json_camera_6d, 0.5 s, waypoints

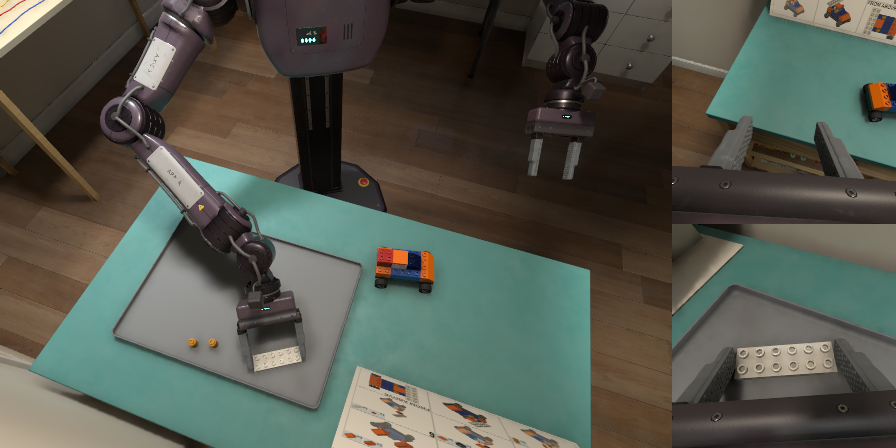R -120 264 758, 17 98 11, -98 18 -11, 95. L 437 -106 770, -9 98 16, -99 -10 5, 60. Base. Camera 807, 0 -51 -86
{"right": {"position": [-0.120, 0.264, 0.758], "rotation": [0.128, 0.089, -0.988, -0.978, 0.177, -0.111], "gripper": 0.095}, "left": {"position": [0.437, -0.106, 0.770], "rotation": [-0.071, 0.154, -0.986, -0.993, -0.105, 0.055], "gripper": 0.060}, "base": [0.000, 0.000, 0.000]}

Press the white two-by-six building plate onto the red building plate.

{"right": {"position": [-0.120, 0.250, 0.738], "rotation": [0.128, 0.089, -0.988, -0.978, 0.178, -0.111], "gripper": 0.084}, "left": {"position": [0.437, -0.106, 0.770], "rotation": [-0.071, 0.154, -0.986, -0.993, -0.105, 0.055], "gripper": 0.060}, "base": [0.000, 0.000, 0.000]}
